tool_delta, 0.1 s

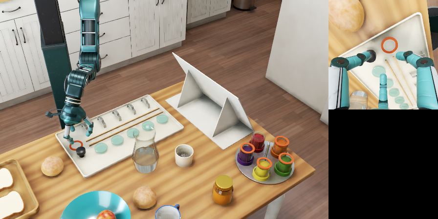R -358 1063 1087, 0 100 1, 38 -1 93, 65, tips 0 -41 153, 35 20 152, -36 21 152. Base. Camera 1155, 0 65 76, 100 0 0

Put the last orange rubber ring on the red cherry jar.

R502498501501500501499t500500500i500499500m500500500
